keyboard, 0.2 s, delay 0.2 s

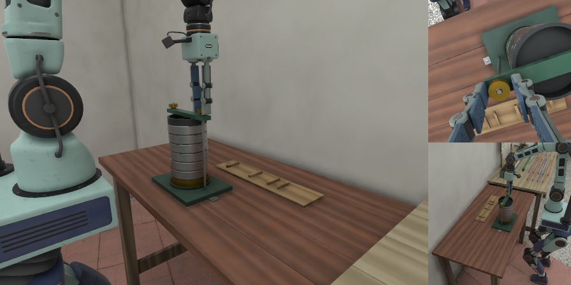R -37 102 735, 1 100 0, -54 0 84, 37. Base. Camera 373, -1 27 96, 100 2 0

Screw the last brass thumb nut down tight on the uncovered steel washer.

> x37
